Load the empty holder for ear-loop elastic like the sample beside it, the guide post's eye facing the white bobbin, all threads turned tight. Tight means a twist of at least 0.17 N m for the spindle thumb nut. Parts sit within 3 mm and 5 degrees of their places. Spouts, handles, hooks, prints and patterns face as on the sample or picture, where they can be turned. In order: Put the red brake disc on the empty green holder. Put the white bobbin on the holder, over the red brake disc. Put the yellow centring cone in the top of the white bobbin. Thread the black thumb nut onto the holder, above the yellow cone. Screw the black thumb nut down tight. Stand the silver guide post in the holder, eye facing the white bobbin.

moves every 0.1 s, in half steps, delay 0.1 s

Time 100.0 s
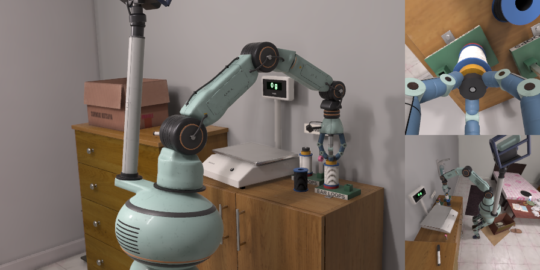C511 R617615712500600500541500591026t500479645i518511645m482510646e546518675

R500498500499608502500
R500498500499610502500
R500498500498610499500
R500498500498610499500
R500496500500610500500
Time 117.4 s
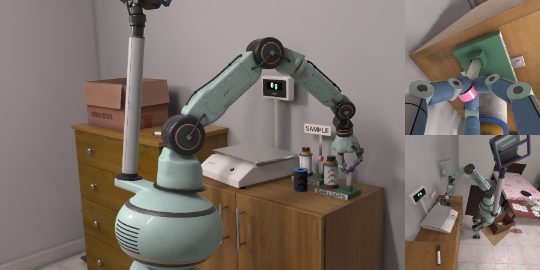C511 R628624696517595525404510524005t500489644i508505644m490505645e549515662

Rt500495500i503502500m496503500
Rt500488501i511506501m491506501
R500498500t500486502i513507502m492506501
R497492497t500492502i509505502m494504501
R494484492500502500500m497502501
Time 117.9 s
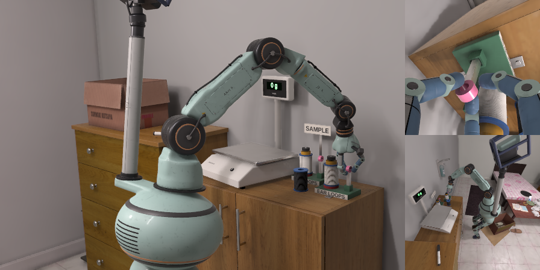C511 R628624696516596525404510524026t500478645i517510645m482510645e549515662

R487464484t500501501m499501501
R481448476500504500500t500493501i507504501m493504501
R481446476500508500500t500482500i516509500m484510500
R481454479499512502500m485509500
R475448474499510502500
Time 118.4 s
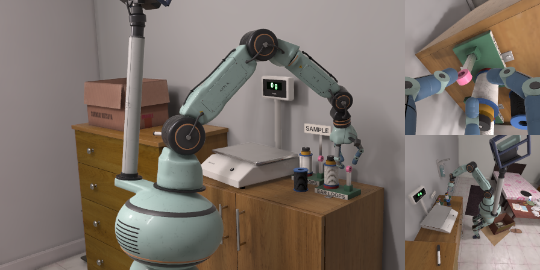C511 R624614692518595524405510528047t500468647i527516647m473515647e542507659

R469436469500506500500
R473446473500504500500i502501500
R484466484500504503500
R495486496
R500498500
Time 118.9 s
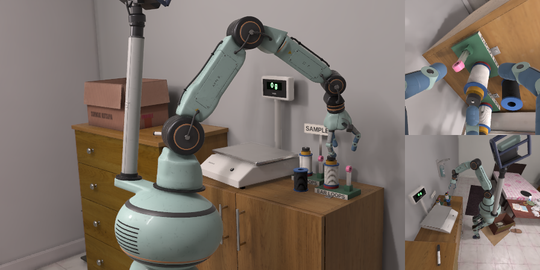C511 R618600685519595523407510534069t500457646i537521646m463521647e532498656

hold
hold
hold
hold
hold
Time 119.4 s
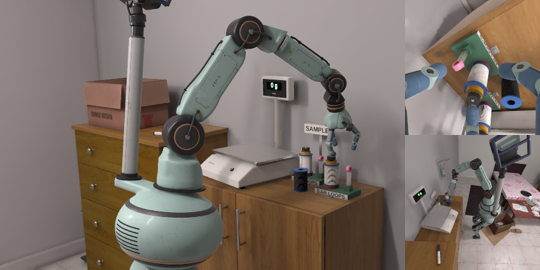C511 R618600685518596523407509535069t500457646i537521646m463521647e532498655

hold
hold
hold
hold
hold
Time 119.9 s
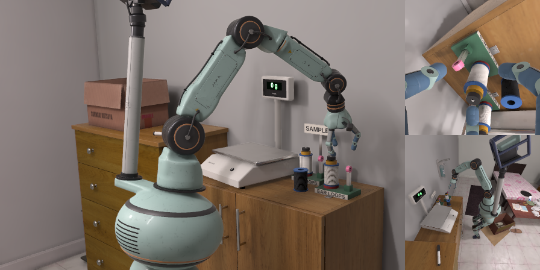C511 R618600685518596523407509534069t500457646i537521646m463521647e532498655

done
